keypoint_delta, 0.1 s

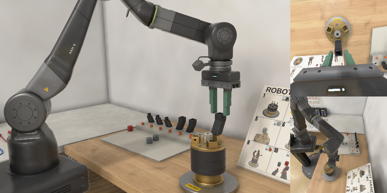R 217 241 957, 0 100 -1, -61 0 79, 37. Base. Camera 466, -1 19 98, 100 4 0

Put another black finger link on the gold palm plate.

R499482510501499502500499500 B500500500
